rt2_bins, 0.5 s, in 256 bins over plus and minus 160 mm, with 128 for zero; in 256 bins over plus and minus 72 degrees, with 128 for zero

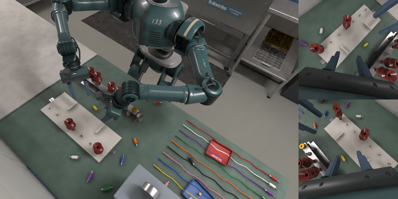R 555 -17 149, 26 42 -87, 86 -52 1, 50. L 552 139 150, 27 -42 -86, -84 -54 0, 50. Base. Camera 780 478 834, -49 -29 -82, -61 78 9

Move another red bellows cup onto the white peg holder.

0 45 103 141 128 128 136 139 47 92 141 128 128 120 139 128 128 128
